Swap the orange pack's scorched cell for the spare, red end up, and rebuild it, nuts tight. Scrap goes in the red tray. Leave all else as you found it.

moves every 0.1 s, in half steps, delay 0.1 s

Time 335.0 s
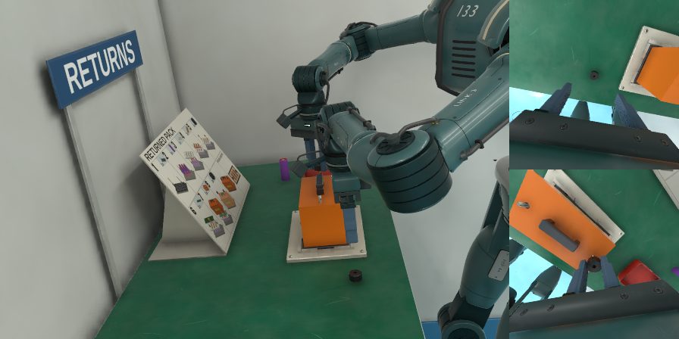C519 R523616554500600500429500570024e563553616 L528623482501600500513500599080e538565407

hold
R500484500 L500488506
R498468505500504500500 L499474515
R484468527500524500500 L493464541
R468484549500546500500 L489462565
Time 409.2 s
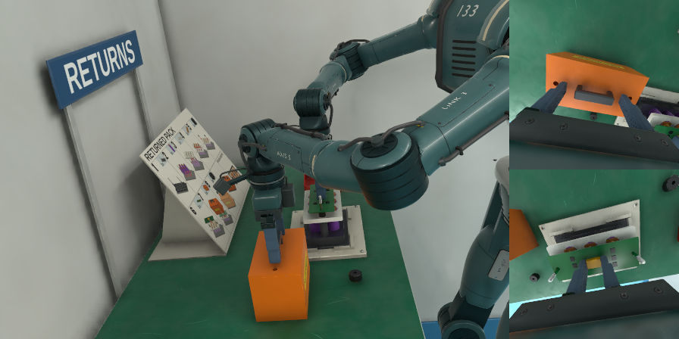C519 R521625536500600500515500599029e553563602 L492625479500600500514500599092e534568416

hold
hold
hold
hold
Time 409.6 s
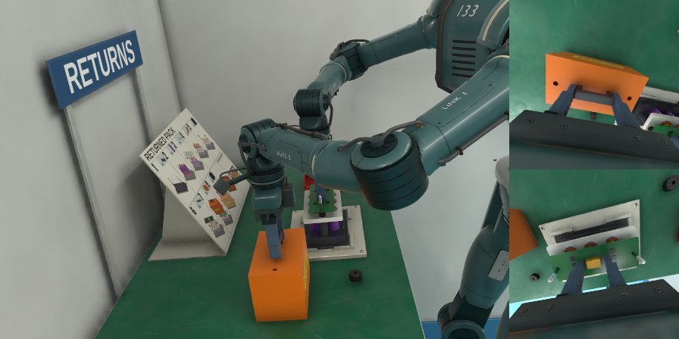C519 R521625536500600500515500599037e553563602 L492625479500600500514500599064e534568416

hold
R500496500
R500484500
R500466500 L500496500
R501444502 L500478500
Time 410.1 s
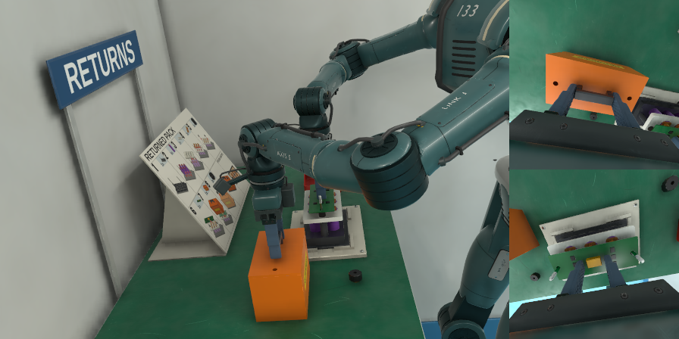C519 R521624536500600499515500599037e553562603 L492625479500600500514500599063e534568416

R498432511 L501454502
R486440539 L505422507
R475462568502502499500 L510402518
R468486590502504499500 L516396533
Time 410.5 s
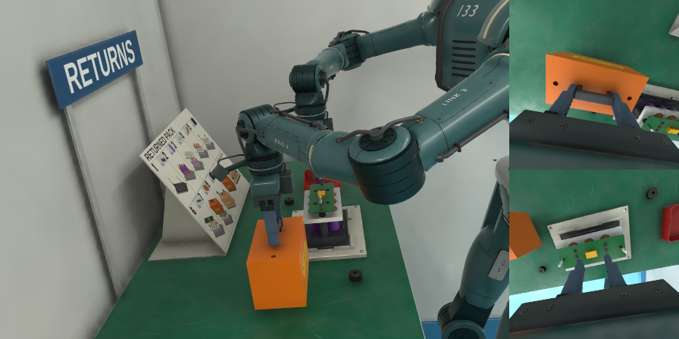C519 R520613538500600499515501599037e554556606 L492618479500600500513500599063e533564416

R466508597499504498500 L522402545
R463524595500504500500 L529412560e475446538
R466534592500504500500 L536424572e473424545
R469546589500504500500 L541438581e477432555
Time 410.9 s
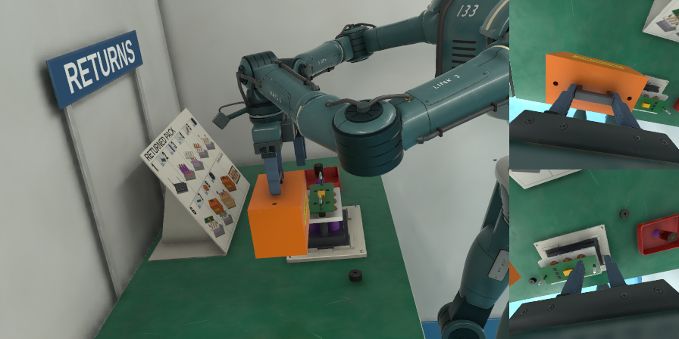C519 R512612560500600500518500598037e561554615 L497594489500600500513500599063e529555422

R469556583500504500500 L546452590e482444563
R472566573 L548468596e486456575
R475574564501502502500 L547480598e490474582
R482584551501502502500 L547492600e495488591
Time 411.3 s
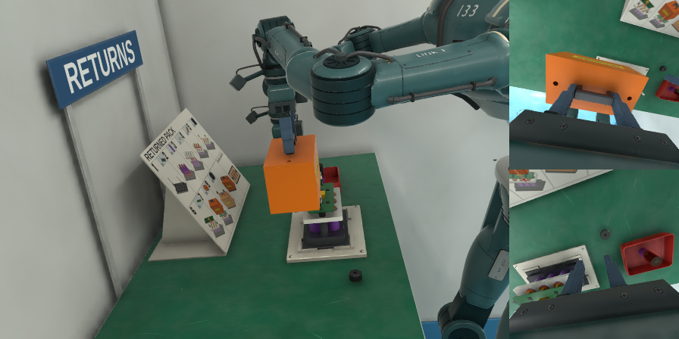C519 R505623578501600499520500598037e566557618 L507583508500600499513501599063e524542436

R486582534500502500500 L549504599e501494589
R493562517 L548518596502498499500
R498538505 L539528582
R500518500 L522532545
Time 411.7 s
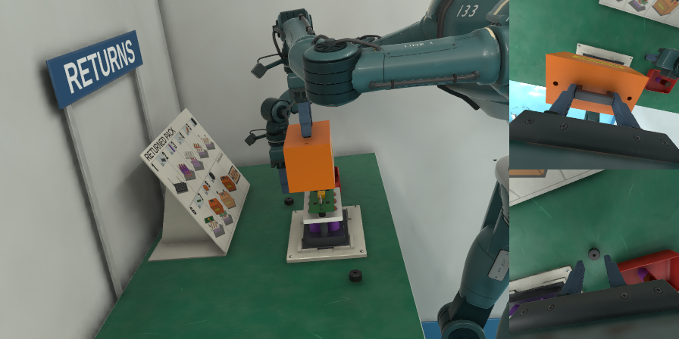C519 R502640586501600499522500598037e566563616 L517584530500600500513500599063e524541455

L506528513
L499516498500500500500
hold
hold
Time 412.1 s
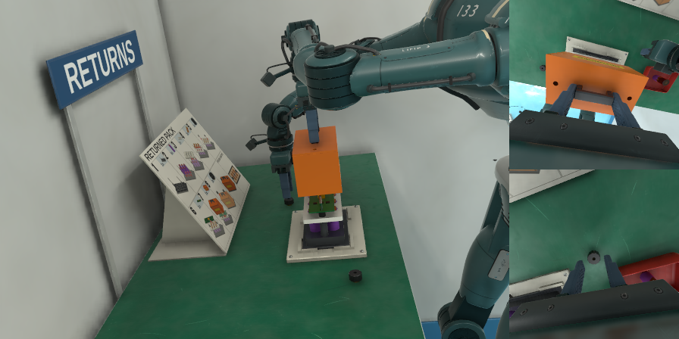C519 R502642586501600500521500598037e566564616 L520590536500600500512500599063e525544461

hold
R500514500 L499512498
R500528500 L500526500
R500534500 L500540500
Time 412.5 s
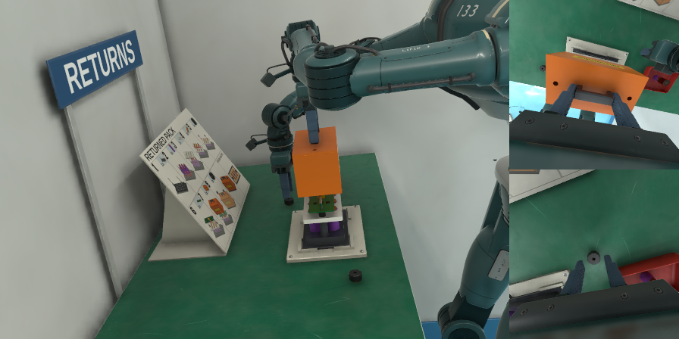C519 R502643586500600500522500598037e566565616 L520591536500600500512500599063e525544461

R498528501 L500548500
R500516500 L500542500
L500530500
R500500500 L500514500
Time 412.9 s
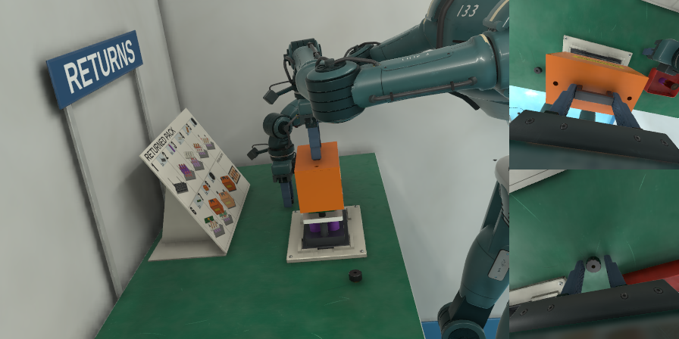C519 R502649586501600500521500598037e566567614 L520600536500600500513500599063e526549460

hold
hold
hold
L500502500
L500504500
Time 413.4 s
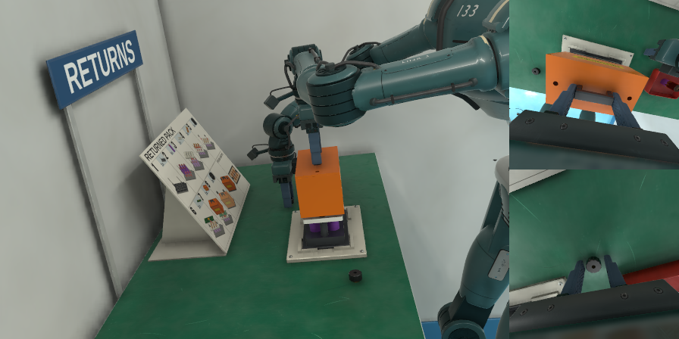C519 R502649586501600500522500598037e566567614 L520602536500600500512500599063e526551460

L500508500
L500508500
L500510500
L500510500
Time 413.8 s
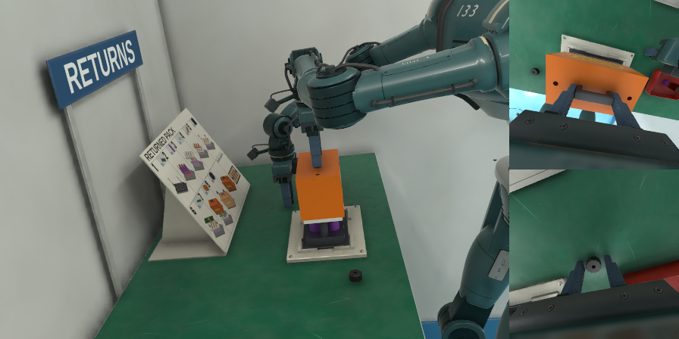C519 R502649586501600500522500598037e566567614 L520604536500600500512500599063e526552460

L500510500
L500510500
L500510500
L500510500
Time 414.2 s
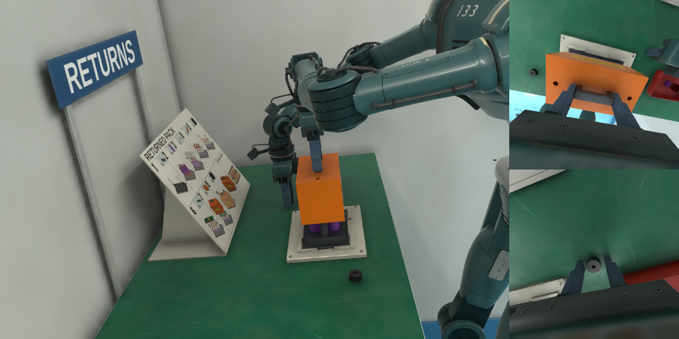C519 R502649586501600500522500598037e566567614 L520607536500600500513500599063e526553460

L500508500
L500508500
L500510500
L500510500
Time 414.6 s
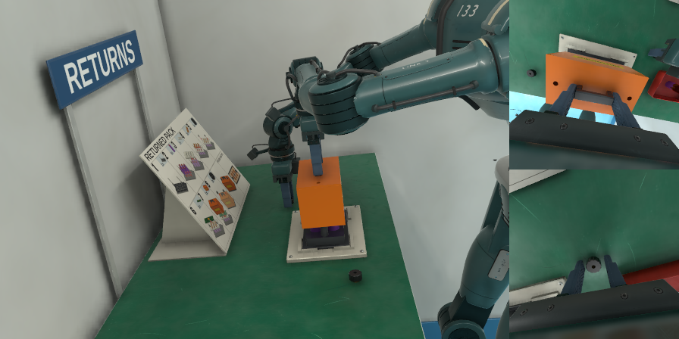C519 R502649586501600500522500598037e566567614 L520609536500600500512500599063e526554460

L502510499
L502510499
L500510500
L500510500e500498500
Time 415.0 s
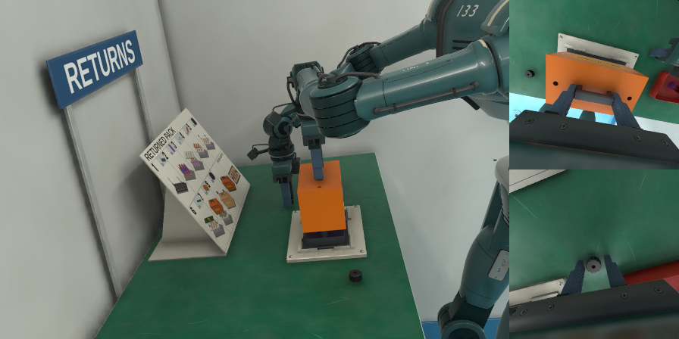C519 R502649586501600500522500598037e566567614 L520612536500600500513500599063e526555460

L500510500
L500508500
L500508500
L500508500
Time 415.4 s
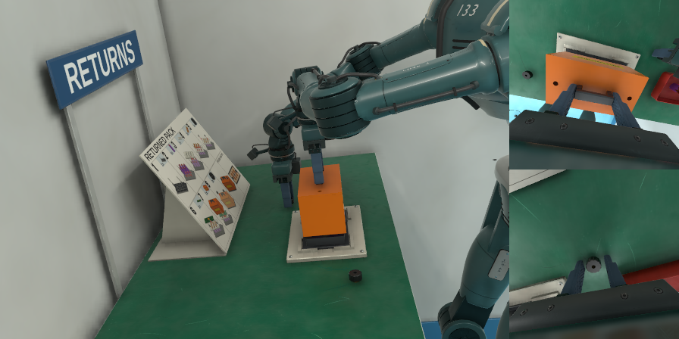C519 R502649586501600500522500598037e566567614 L520614536500600500513500599063e526556460

L500510500
L500510500
L500510500
L500510500
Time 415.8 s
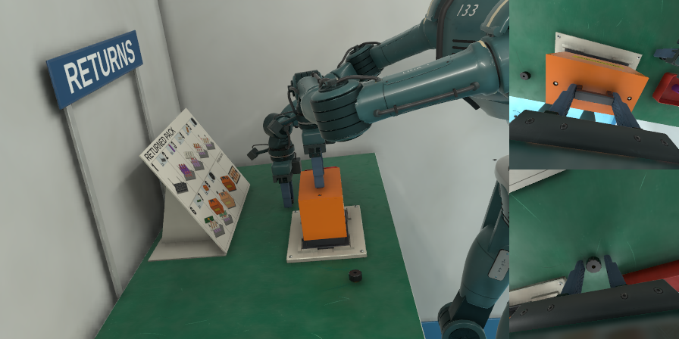C519 R502649586501600500522500598037e566567614 L520616536500600500513500599063e527557460

L500510500
L500510500
L500510500
L500508500
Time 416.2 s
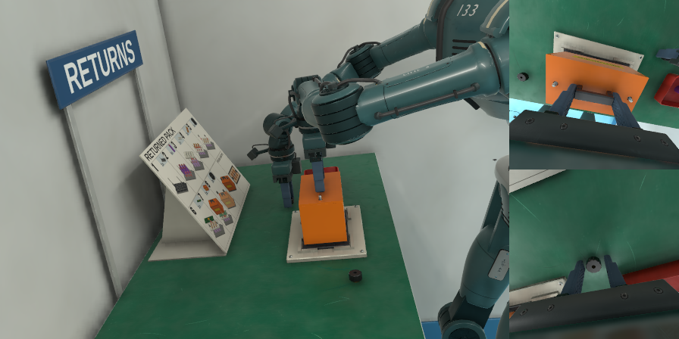C519 R502649586501600500522500598037e566567614 L520619536500600500513500599063e527558461

L501508502
L501508502
L502506499
hold
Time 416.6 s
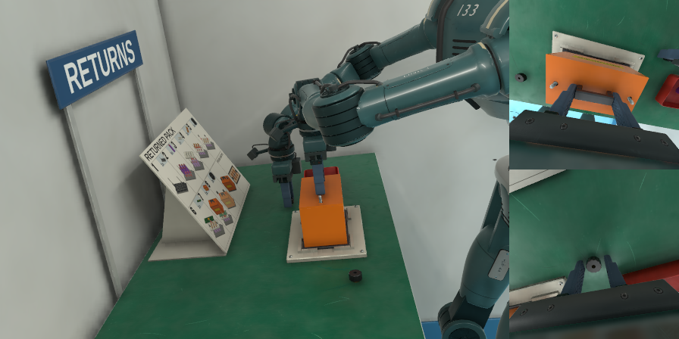C519 R502649586500600500522500598037e566567614 L520620536499600500512500599063e527559461

hold
L500500500500500500500
hold
hold
hold
L500498500
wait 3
R500500500500500500480 L500500500500500500512
hold
hold
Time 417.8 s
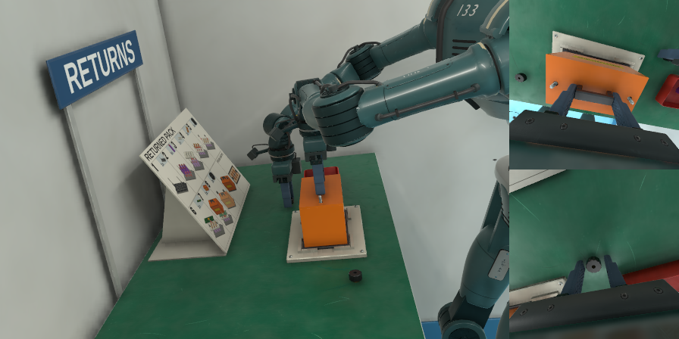C519 R502649586501600500522500598036e566567614 L520620536499600500512500599066e527559461

hold
hold
hold
R500500500500500500492 L500498500
L500486500
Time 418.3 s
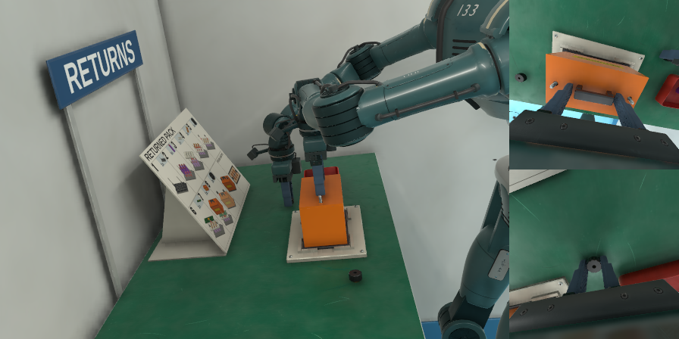C519 R502649586501600500522500598024e566567614 L520620536499600500512500599075e527559461

R500496500 L500470500
R500482500 L499454498
R502460499 L502448489
R506432492500496500500 L507458453
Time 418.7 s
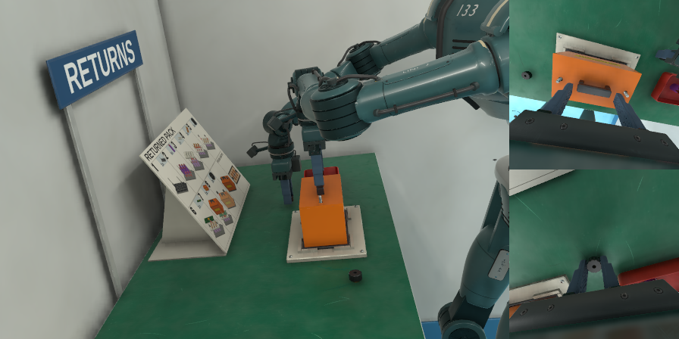C519 R502646587500600500522500598024e566566614 L520613536499600500513500599075e527557460

R509410484500488500500 L512472413
R515400469500480500500 L514488394e493494394
R521404457502472499500 L516502393e501496394
R527416444502462499500 L516518395
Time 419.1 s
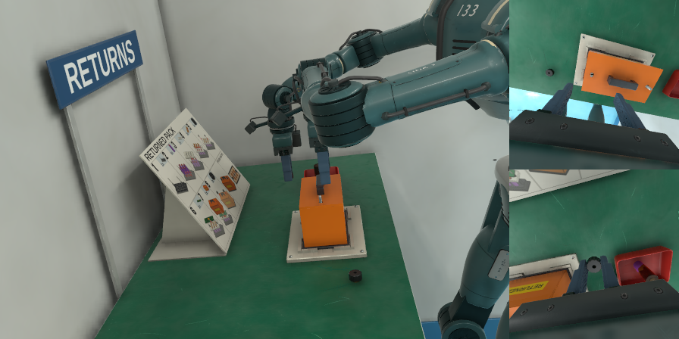C519 R504630583500600500513500599024e567559619 L522608520499600500512500599075e525554444

R534426433499454498500 L515530397
R540440420499448498500 L515546402499502498500
R544456413499442498500 L513558411
R544480413500440500500 L512572424
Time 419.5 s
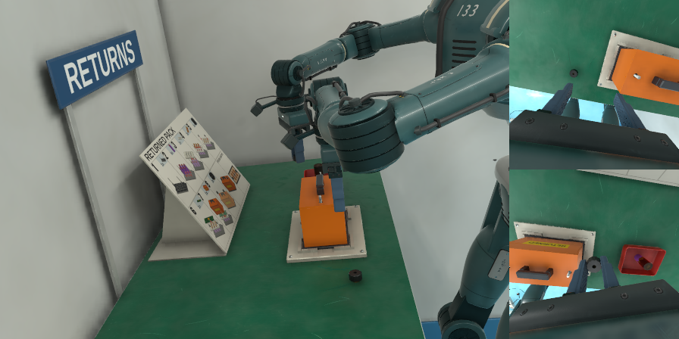C519 R513612566500600500474500597024e566553619 L526616496500600500513500599075e529557422

R538498421500448500500 L508584438
R522516452499470498500 L506592456e526530466
R507524485499490498500 L503590472e519528483
R500518500 L501568485
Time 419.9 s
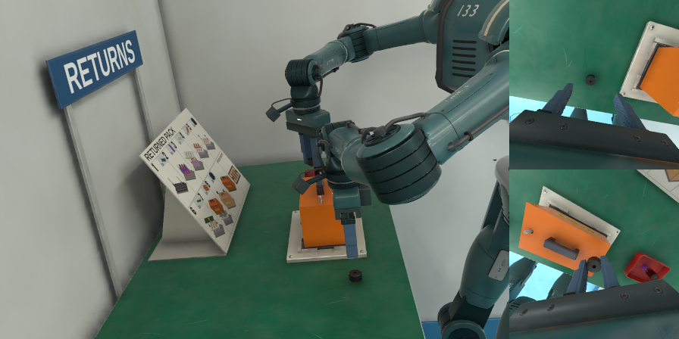C519 R519612552500600500447500585024e560554614 L527632484500600500514500599075e536563410

L500544494
R500500500 L501520497
L500506500
hold
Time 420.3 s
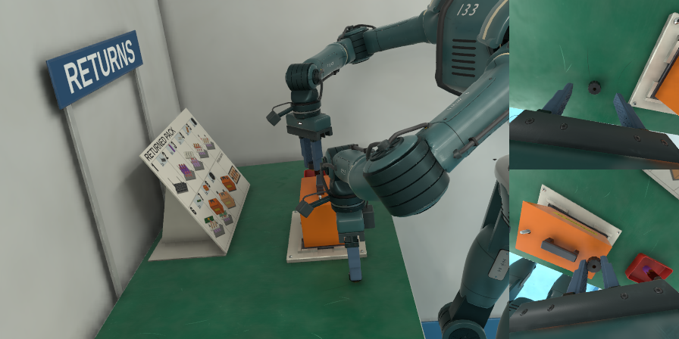C519 R519614552501600500446500584024e560555614 L528643482500600500514500599075e538568409

hold
R501500502
R505500502 L500500500
R510500503500498500500
R511500502 L500502500
R510500505
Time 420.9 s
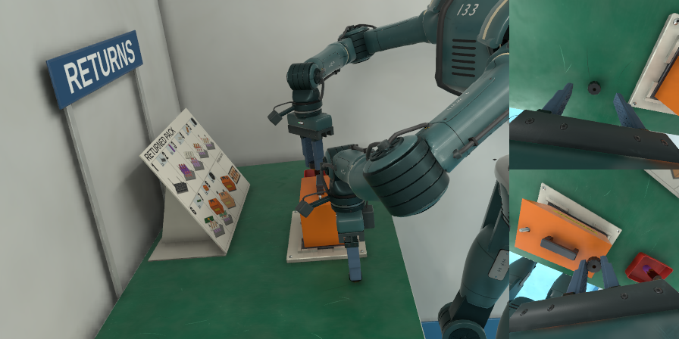C519 R520614553500600500446500584024e561555614 L528643482500600500514500599075e538568409

R510500505 L498502501
R510500503500498500500 L498504501
R507504502 L500506500500498500500
R503508501 L500510500
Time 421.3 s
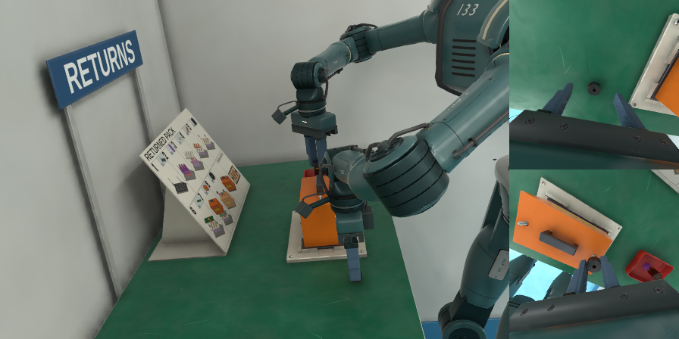C519 R522614554500600500445500584024e563555616 L527643482500600500514500599075e538568410

R500510500 L500512500
R499510498 L500512500
R500510500 L500510500
R500510500 L500510500
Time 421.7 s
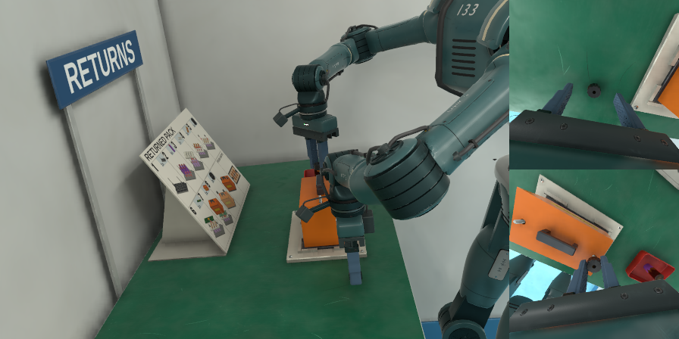C519 R523615554500600500445500583024e563555616 L527645482500600500513500599075e538569410

R500510500 L500512500
R500510500 L500512500
R500510500 L500512500
R500508500 L500510500
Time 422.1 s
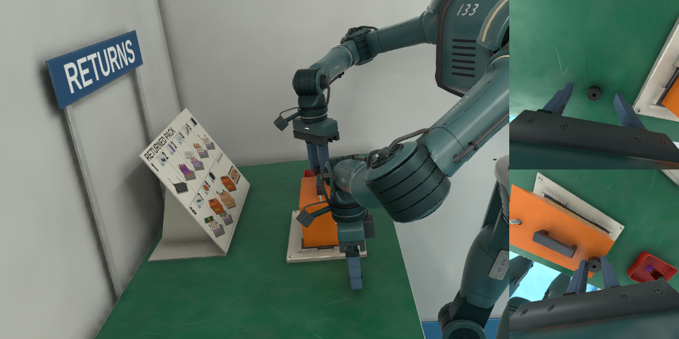C519 R523618554500600500445500583024e563556616 L527648482500600500513500599075e539570410

R500508500 L500506500
R500510500
hold
hold
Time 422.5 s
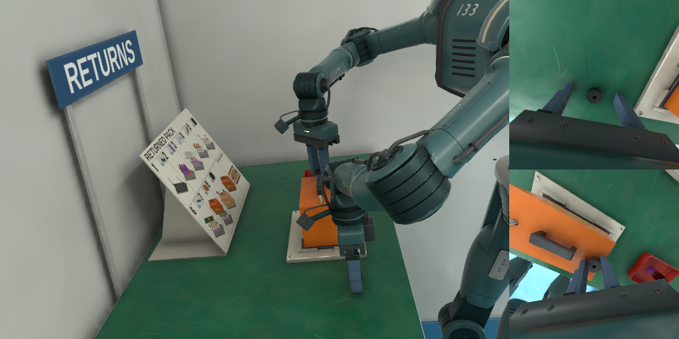C519 R523620554500600500445500583024e563557615 L527649482500600500513500599075e539571411

R500504500500550500500 L500500500500500500460
R500504500500600500500 L500500500500500500460
R500504500500618500500 L500500500500500500460
R500504500501620502500 L500500500500500500460
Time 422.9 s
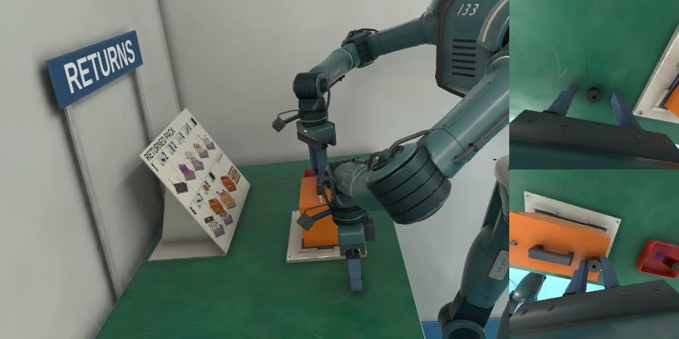C519 R523620554501600500478500597024e563558615 L527649482500600500513500599061e539571411

R499504498501622502500 L500500500500500500465
R498504501501622502500
R498504501501620502500e502510499
R498504501501620502500 L500498500
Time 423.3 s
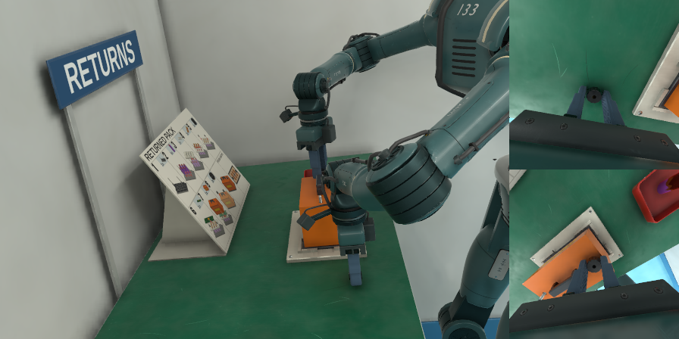C519 R523620554501600500562500578024e564561615 L527649482500600500513500599026e539571411

R498504501499622503500 L498488501
R498504501499620503500 L497472499500496500500
R498504501501620502500 L492446501500468500490e495478491
R498504501501622502500 L484424501500436500500e493472492
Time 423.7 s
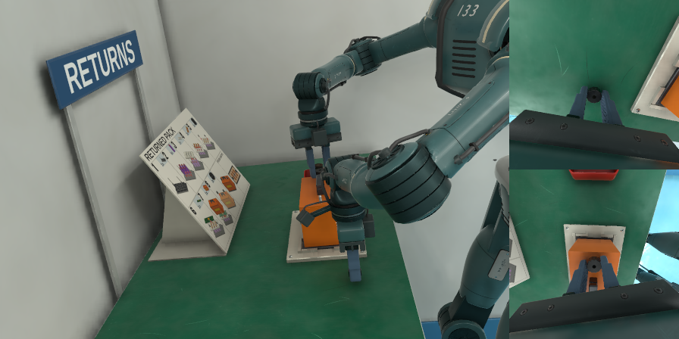C519 R523620554501600500599499512024e565564615 L527648482500600500513500599025e539570410

R498504501501622502500 L480414503499416498500e494474494
R498504501501620502500 L480410503499406498500e494476496
R498504501501622502500 L478408503500402500500e492474496
R500504500501622502500 L477410502500404500500e490472501
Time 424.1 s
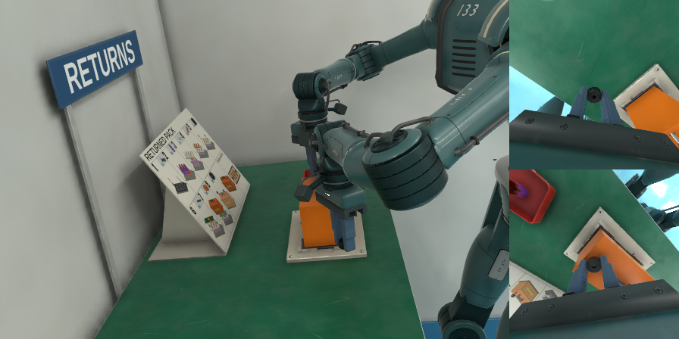C519 R523620554501600500563499422024e566567614 L523628482500600500455500589024e537564408

R500504500501620502500 L477414502499406498500
R500504500501620502500 L480422503499412498500
R500504500501622502500 L486442503500434500500
R500504500500622500500 L492464501500458500500
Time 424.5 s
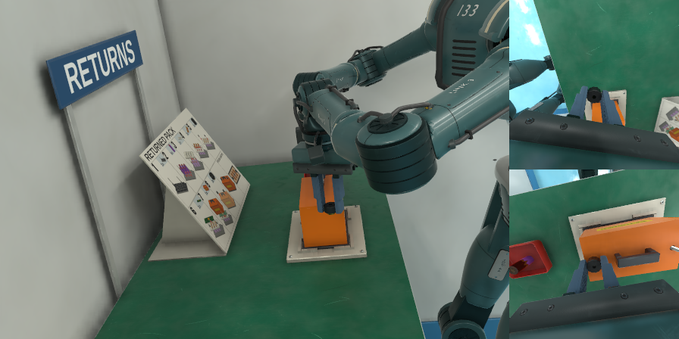C519 R523620554500600500479500402024e567572613 L519609483500600500408500539024e535559409

R500504500500620500500 L496484501500478500500
R500504500500620500500e504516492
R501504497500622500500 L498500501
R501504497500614500500
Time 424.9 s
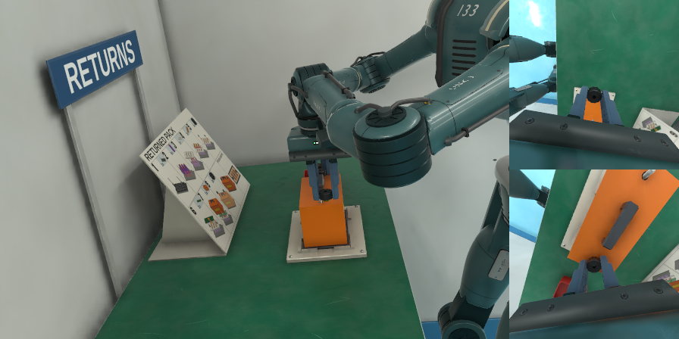C519 R523620554500600500411500455024e568576611 L518604483500600500402500519024e534557409

R501504497500570500500
R501504497500526500500
hold
hold
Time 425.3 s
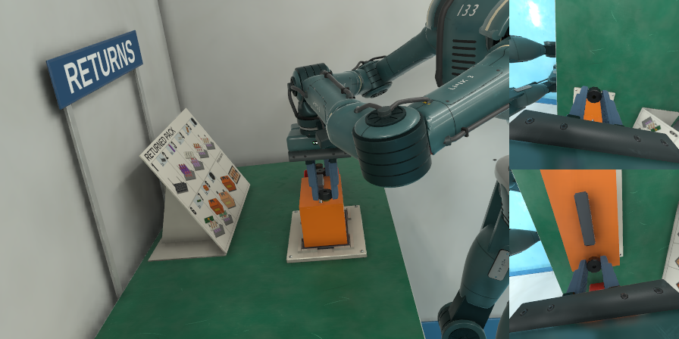C519 R523620554500600500400500508024e569578610 L518604483500600500402500520024e534557409

R500500500
hold
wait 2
R499502498500450500510
R501504497500400500509
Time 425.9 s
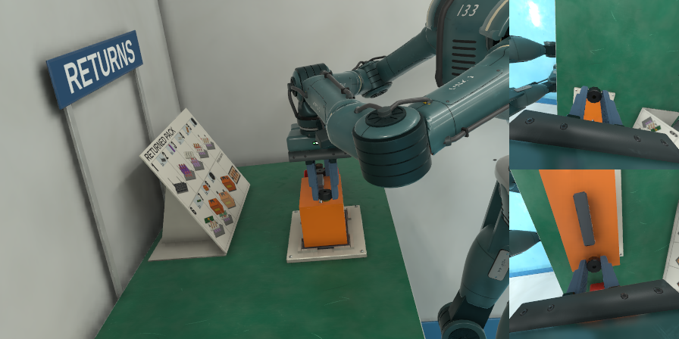C519 R523620554500600500400500504026e569578610 L518604483500600500402500520024e534557409

R500502500500382500500
R500500500500382500500
R500500500500380500500
R501500502500380500500
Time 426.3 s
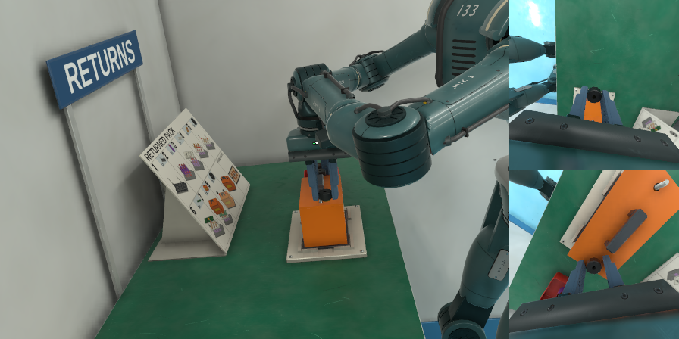C519 R523621554500600500433500426033e568574612 L518604483500600500402500520024e534557409

R500500500500380500500
R500500500500380500500
R498500501500382500500
R500500500500382500500
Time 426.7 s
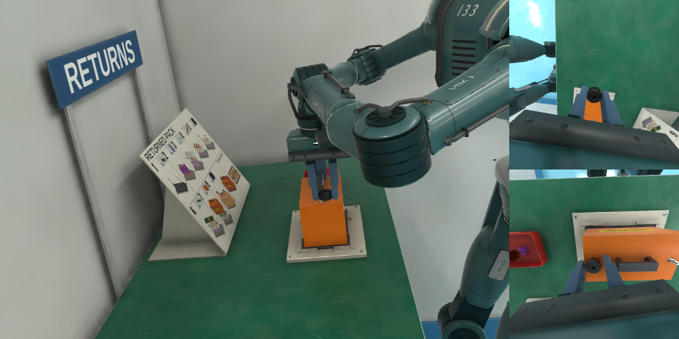C519 R523621554500600500517500401033e566570613 L518604483500600500402500520024e534557409

R500500500500380500500
R500500500500380500500
R501500502502380499500
R500500500500380500500
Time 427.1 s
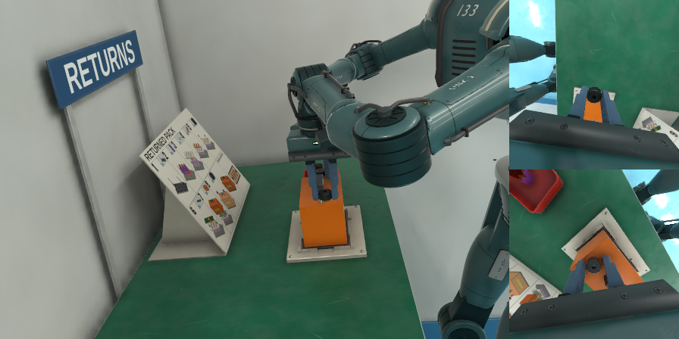C519 R523621554500600500587500451033e565567614 L518604483500600500402500520024e534557409

R500500500500380500500
R500500500500380500500
R500500500502380499500
R498500501502380499500
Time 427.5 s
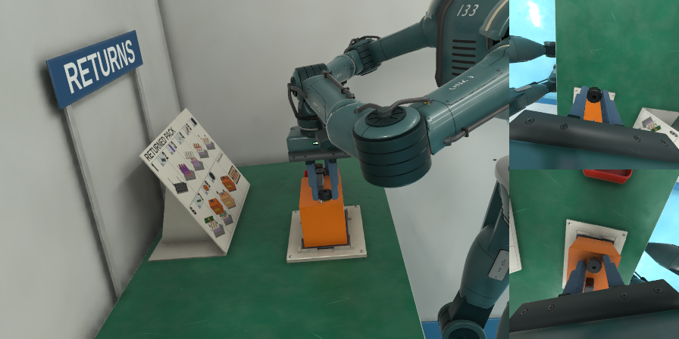C519 R523621554500600500593500538033e565563615 L518604483500600500402500520024e534557409

R500500500499382498500
R500500500499382498500
R500500500502380499500
R500500500502380499500
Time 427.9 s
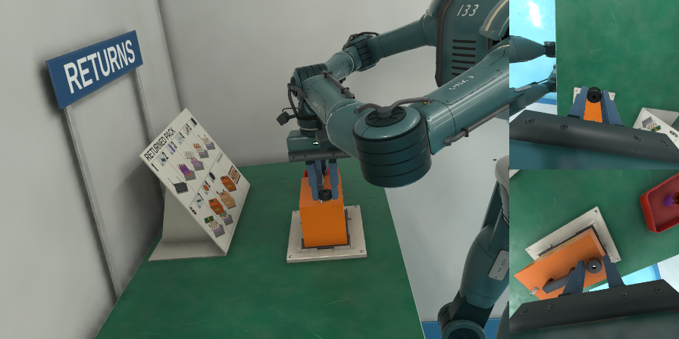C519 R523621554500600500529500596033e564560615 L518604483500600500402500520024e534557409

R500500500500380500500
R500500500499390498500
R500500500502430499500
R498500501500474500500
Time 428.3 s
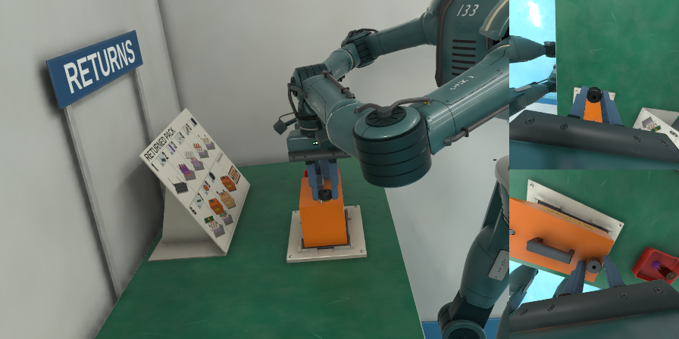C519 R523621554500600500449500586033e563558615 L518604483500600500402500520024e534557409

hold
hold
R502500499500502500484
hold
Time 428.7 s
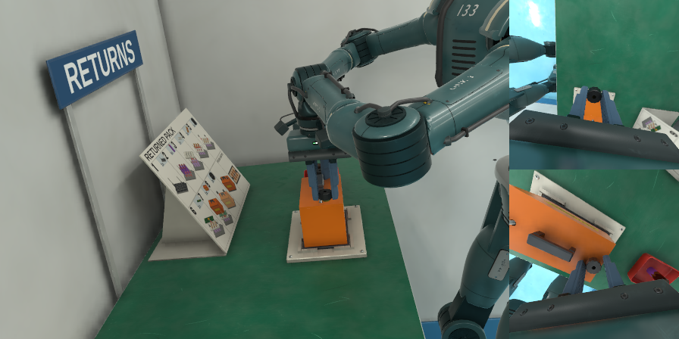C519 R523621554500600500445500583033e563558615 L518604483500600500402500520024e534557409

R500500500
hold
R500500500500508500500
R500500500500550500491
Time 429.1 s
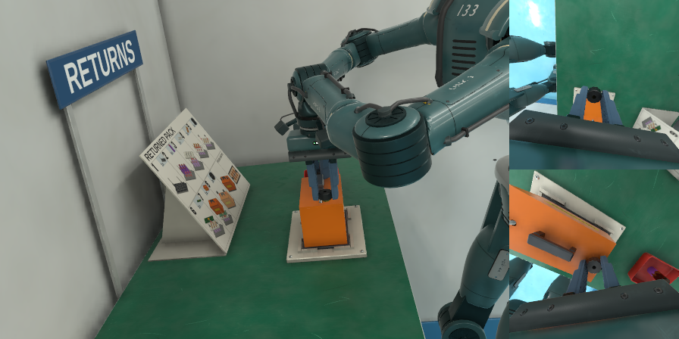C519 R523621554500600500446500584024e563558615 L518604483500600500402500520024e534557409

R500500500500594500500
R500500500500614500500
R500500500501618502500e502506499
R500500500501620502500
